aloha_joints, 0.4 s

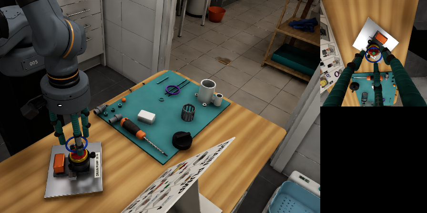R joints 55 -64 23 128 -8 33 -129, 435 -78 123, 0 0 -100, -76 -65 0, 56. Torso joints 777. Base. Camera 883 -309 672, -47 60 -65, 74 67 8
[0.952, -1.124, 0.401, 2.236, -0.148, 0.583, -2.254, 0.44, 0.777, 0.000, 0.000, 0.000]

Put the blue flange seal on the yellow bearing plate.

[0.973, -1.136, 0.495, 2.252, -0.075, 0.452, -2.265, 0.40, 0.777, 0.000, 0.000, 0.000]
